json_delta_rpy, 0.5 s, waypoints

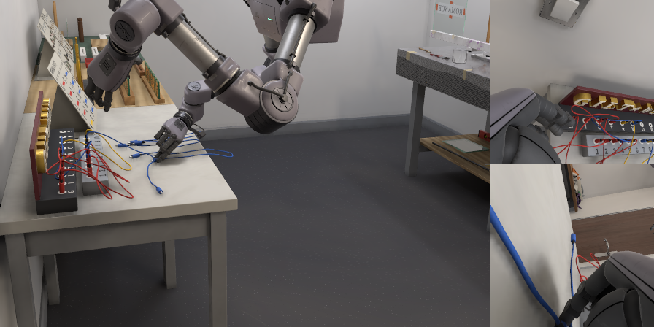R 357 -208 15, 72 14 -68, 6 97 25, 0, tips 13 36 124, 21 57 126, 5 44 72, -11 40 64, -27 37 58. L 498 250 369, -33 -83 -46, -84 2 55, 96, tips 15 12 123, 26 -105 124, 5 -106 125, -16 -106 122, -40 -102 103. Base. Camera 580 1626 648, -25 -91 -34, -96 26 0

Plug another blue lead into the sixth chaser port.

{"right": {"position": {"x": -30.9, "y": 8.4, "z": 20.0}, "rotation": {"roll": 0.1, "pitch": 0.1, "yaw": 0.4}, "thumb": {"thumb_x": 2.6, "thumb_y": 6.0, "thumb_z": -1.0}, "index": {"index_x": 0.0, "index_y": -6.4, "index_z": -2.2}, "middle": {"middle_x": 0.0, "middle_y": 0.1, "middle_z": -5.9}, "ring": {"ring_x": -0.1, "ring_y": 1.0, "ring_z": -5.0}, "little": {"little_x": 0.0, "little_y": 0.0, "little_z": -3.6}}, "left": {"position": {"x": -0.5, "y": -0.2, "z": -0.8}, "middle": {"middle_x": 0.0, "middle_y": 0.1, "middle_z": 0.0}}, "base": {"forward": -0.2, "left": 0.6, "turn_left": 0.0}}
